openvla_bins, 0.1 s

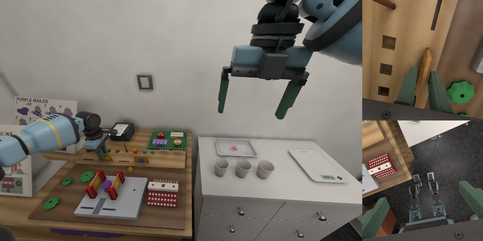R 150 -24 293, 0 84 54, 98 12 -18, 110. L -389 174 680, 1 84 54, -6 54 -84, 19. Base. Camera 580, 0 -84 -54

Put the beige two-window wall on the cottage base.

128 128 128 128 128 128 255 127 128 128 128 128 128 0 128 128 128
